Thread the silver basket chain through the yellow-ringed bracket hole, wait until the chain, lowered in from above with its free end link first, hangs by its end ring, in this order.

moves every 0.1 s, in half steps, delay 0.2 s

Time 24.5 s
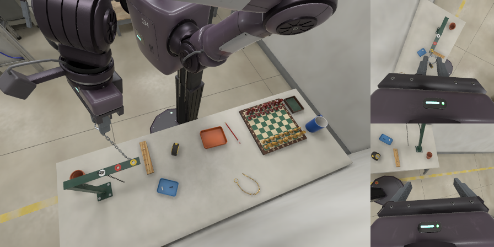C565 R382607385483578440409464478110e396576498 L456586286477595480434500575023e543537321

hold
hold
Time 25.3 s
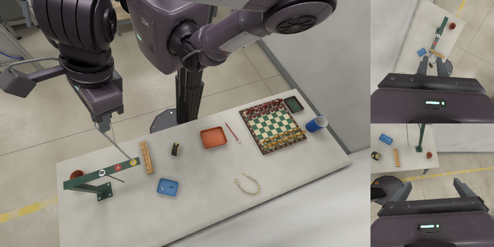C565 R382607385483578440409464478110e396576498 L456586286477595480434500575023e543537321

hold
hold
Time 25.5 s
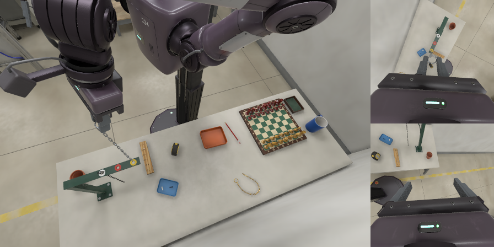C565 R382607385483578440409464478110e396576498 L456586286477595480434500575023e543537321

hold
hold
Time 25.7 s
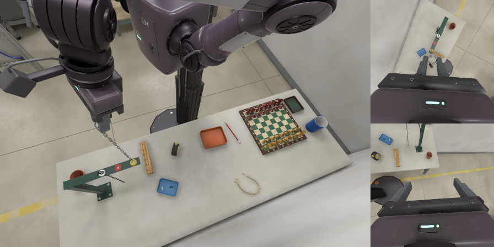C565 R382607385483578440409464478110e396576498 L456586286477595480434500575023e543537321

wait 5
L502502502
L502504502
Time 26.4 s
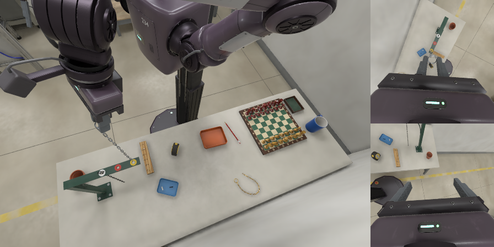C565 R382607385483578440409464478110e396576498 L456586286477595480434500575023e543537321

L500504502
L500504502
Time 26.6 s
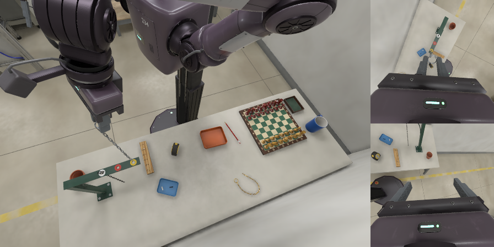C565 R382607385483578440409464478110e396576498 L455587286477595480434500575023e543537320

L500504502
L499506504
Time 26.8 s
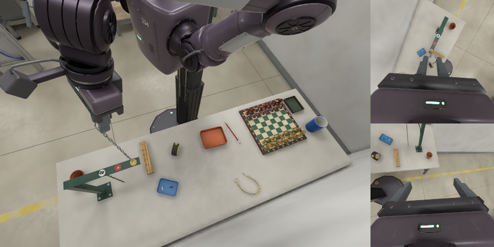C565 R382607385483578440409464478110e396576498 L455587286477595480434500575023e542537320

L499506504
L500504502
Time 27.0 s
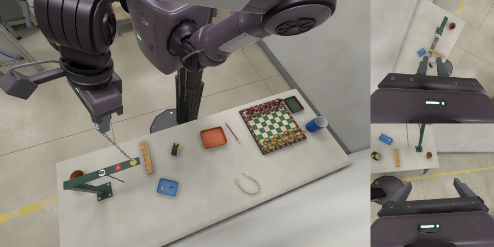C565 R382607385483578440409464478110e396576498 L455588286477595480434500575023e542537320

L500504502
L500506502
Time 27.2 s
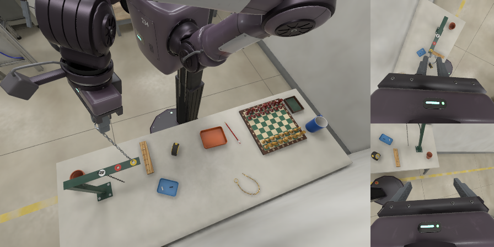C565 R382607385483578440409464478110e396576498 L454588286477595480434500575023e542537320

L500508500
L502508500
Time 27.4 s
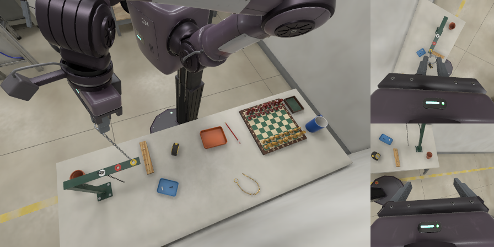C565 R382607385483578440409464478110e396576498 L454589287477595480434500575023e542537319

L504510503
L504510503
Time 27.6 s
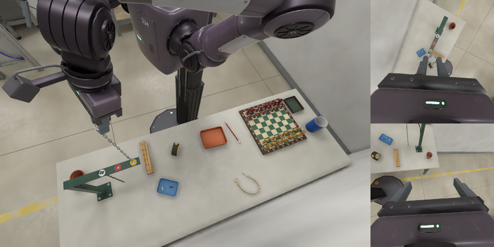C565 R382607385483578440409464478110e396576498 L454590286477595480434500575023e542538319

L504510501
L504510501
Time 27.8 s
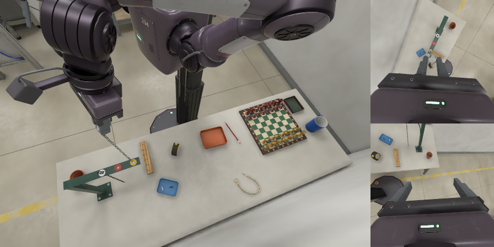C565 R382607385483578440409464478110e396576498 L454592287477595480434500575023e543538318

L502510500
L502510500
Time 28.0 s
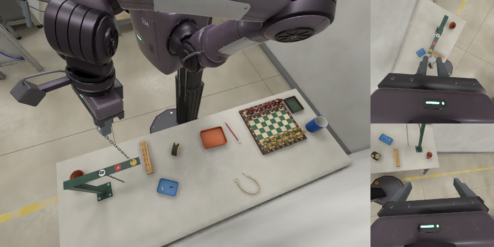C565 R382607385483578440409464478110e396576498 L454593287477595480434500575023e543539318

L502510502
L504510503
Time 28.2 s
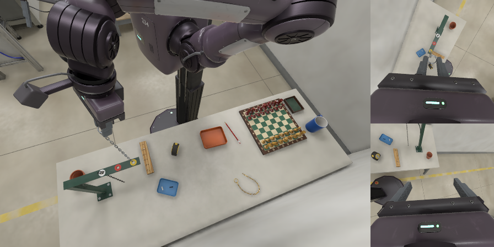C565 R382607385483578440409464478110e396576498 L454594286477595480434500575023e543539317

L504510501
L504510501
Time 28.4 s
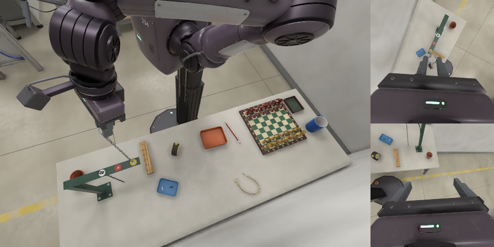C565 R382607385483578440409464478110e396576498 L454595287477595480434500575023e543540316

L502512502
L502514502
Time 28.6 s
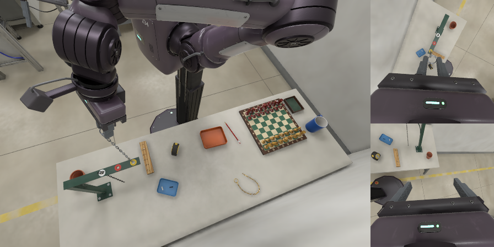C565 R382607385483578440409464478110e396576498 L454597286477595480434500575023e544540316

L502518500
L502524500
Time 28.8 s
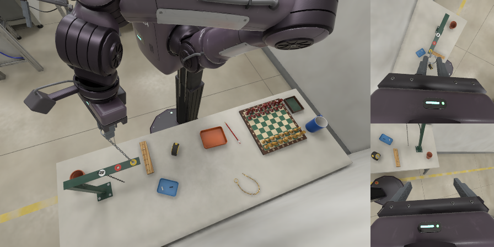C565 R382607385483578440409464478110e396576498 L454598287477595480434500575023e544541315

L504534503
L504542501
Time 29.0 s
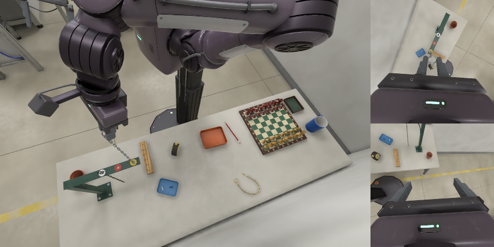C565 R382607385483578440409464478110e396576498 L454601286477595480434500575023e544542314

L504554501
L502566500500500500500
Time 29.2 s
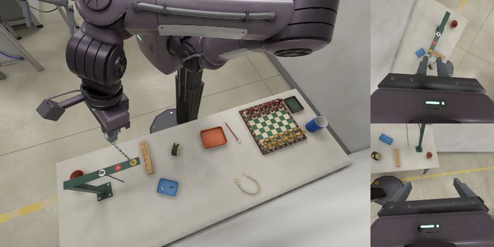C565 R382607385483578440409464478110e396576498 L454606286478595480434500575023e544544312

L502578502503500496500
L504584503505500495500
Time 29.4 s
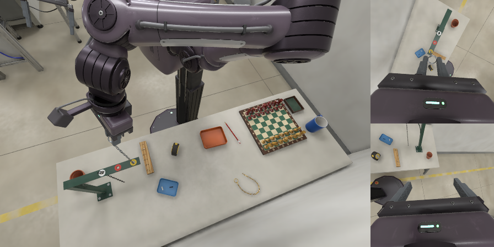C565 R382607385483578440409464478110e396576498 L454613286478595480434500575023e544546310

L502586502505500495500
L502586500507498495500
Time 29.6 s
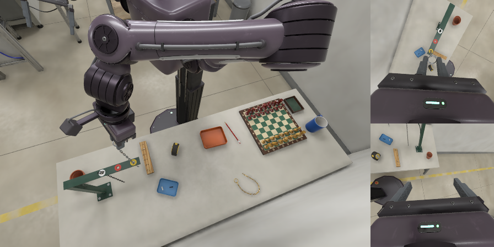C565 R382607385483578440409464478110e396576498 L454623287480596482434501575023e542547307

L504586501507498495500
L504586503505500495500
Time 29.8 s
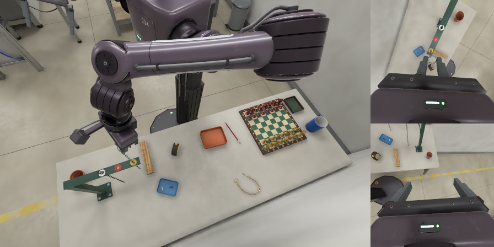C565 R382607385483578440409464478110e396576498 L454633286482597484434500575023e539549303

L504584503505500495500e458518469
L504584503505500493500e457520467
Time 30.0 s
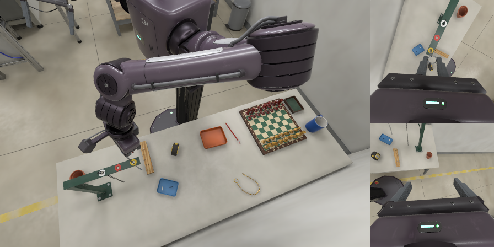C565 R382607385483578440409464478110e396576498 L454643286485598486434500575023e536550300

L502578502505500495500
L502570502505500497500
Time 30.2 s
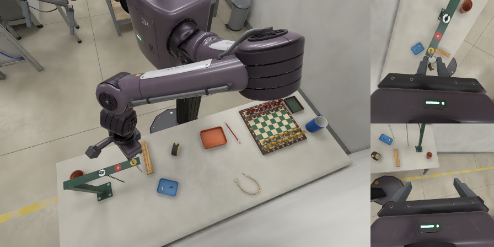C565 R382607385483578440409464478110e396576498 L454653287488599489434500575023e531553296

L502554500505498497500
L504540501
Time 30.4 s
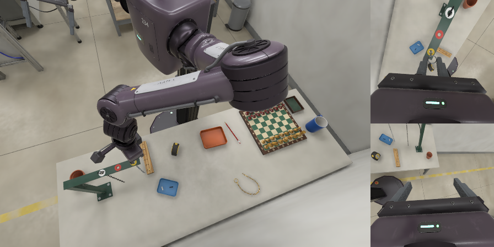C565 R382607385483578440409464478110e396576498 L454661287490599490433500575023e527555294

L504528503500500498500
L502518502
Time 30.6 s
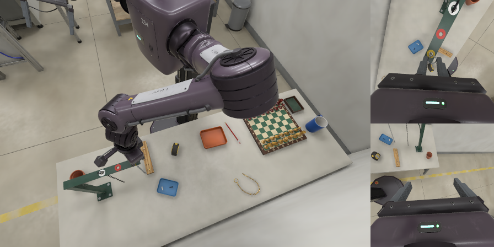C565 R382607385483578440409464478110e396576498 L454666286491599492433500574023e524556292

L500510502
L502506500
